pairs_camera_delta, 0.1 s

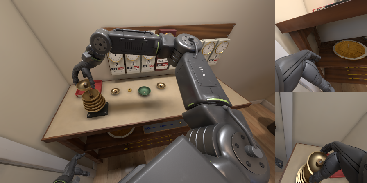R -234 -32 405, -9 89 46, -96 -20 20, 66, tips 12 -3 105, 20 76 106, 5 75 105, -8 36 47, -18 35 43. L -273 379 479, 35 47 81, 60 55 -58, 81, tips 13 10 103, 18 -89 104, 3 -89 105, -11 -90 102, -24 -88 86. Base. Head -33 44. Camera 1312, 0 -72 -70

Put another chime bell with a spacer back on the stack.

R: position x=+0 y=+26 z=+26 rotation rx=+0.0 ry=+0.0 rz=+0.1 grip=-15 thumb thumb_x=+0 thumb_y=+15 thumb_z=+2 index index_x=-1 index_y=-7 index_z=+0 middle middle_x=+0 middle_y=-10 middle_z=-1 ring ring_x=+0 ring_y=+0 ring_z=-1 little little_x=+0 little_y=+0 little_z=+0 | L: position x=+0 y=+0 z=+0 | base forward=+0 left=+0 turn_left=+0.0
